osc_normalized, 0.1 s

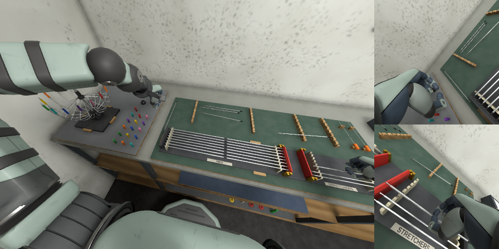R 403 -557 64, -12 17 -98, 98 -12 -14, 0, tips 14 33 90, 16 45 92, 6 36 59, -8 34 53. L 474 209 204, 0 0 -100, -100 0 0, 2, tips 14 -29 91, 15 -51 92, 5 -37 62, -8 -34 55. Base. Head 12 52. Camera 126 14 557, 60 13 -79, 21 -98 0

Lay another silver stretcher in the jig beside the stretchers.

[-0.002, 0.004, -0.028, 0.010, -0.002, 0.005, 1.00, 0.000, 0.000, 0.000, 0.000, 0.000, 0.000, 0.000, 0.000, 0.000, 0.000, 0.000, 0.000, 0.000, 0.000, 0.000, 0.000, 0.000, 0.000, 0.94, 0.000, 0.000, 0.000, 0.000, 0.000, 0.000, 0.000, 0.000, 0.000, 0.000, 0.000, 0.000, 0.000, 0.000, 0.000, 0.000, 0.000]
